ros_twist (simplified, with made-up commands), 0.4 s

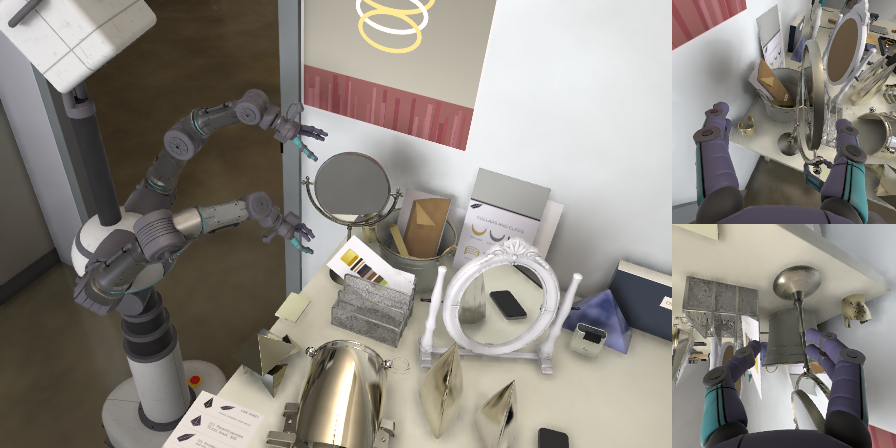R 466 3 132, 72 14 -68, -17 98 2, 36, tips 0 -25 96, 8 23 97, -8 23 97. L 471 102 344, 88 -7 -47, -7 -100 1, 83, tips 0 50 96, 8 -49 97, -8 -49 97. Camera 609 -1022 1048, -6 77 -64, 99 11 4

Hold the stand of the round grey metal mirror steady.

right_twist: {linear: {x: 0.081, y: 0.056, z: -0.055}, angular: {x: 0.05, y: -0.44, z: 0.08}}
right_gripper: {position: 0.037}
right_thumb: {thumb_x: 0.000, thumb_y: 0.000, thumb_z: 0.000}
right_index: {index_x: 0.000, index_y: 0.000, index_z: 0.000}
right_middle: {middle_x: 0.000, middle_y: 0.000, middle_z: 0.000}
left_twist: {linear: {x: 0.112, y: -0.058, z: 0.026}, angular: {x: -0.04, y: -0.65, z: -0.04}}
left_gripper: {position: 0.083}
left_thumb: {thumb_x: 0.000, thumb_y: 0.000, thumb_z: 0.000}
left_index: {index_x: 0.000, index_y: 0.000, index_z: 0.000}
left_middle: {middle_x: 0.000, middle_y: 0.000, middle_z: 0.000}
